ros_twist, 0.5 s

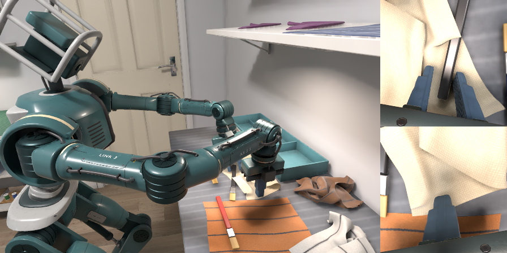R 600 -199 14, 0 10 -99, 99 10 1, 0. L 566 -57 20, 13 -27 -96, -92 34 -21, 28. Base. Camera 345 -774 498, 9 92 -39, 99 -13 -7

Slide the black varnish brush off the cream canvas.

right_twist: {linear: {x: -0.011, y: 0.002, z: 0.038}, angular: {x: 0.00, y: 0.00, z: 0.00}}
right_gripper: {position: 0.000}
left_twist: {linear: {x: -0.001, y: 0.006, z: 0.036}, angular: {x: 0.00, y: 0.00, z: 0.00}}
left_gripper: {position: 0.028}
cmd_vel: {linear: {x: 0.000, y: 0.000}, angular: {z: 0.000}}
